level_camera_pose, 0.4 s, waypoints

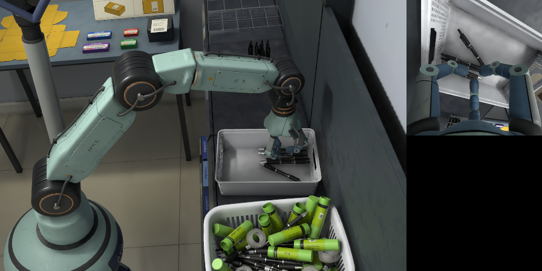R 137 924 875, -1 100 -1, -98 0 19, 22, tips 0 -20 132, 16 9 131, -16 9 131. Base. Camera 1012, -6 69 72, 100 8 0
R534731469499600499402500519022t500500500i500500500m500500500 B500500500

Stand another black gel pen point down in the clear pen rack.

R538752464501600500403501524022t500501501i501501502m499501502
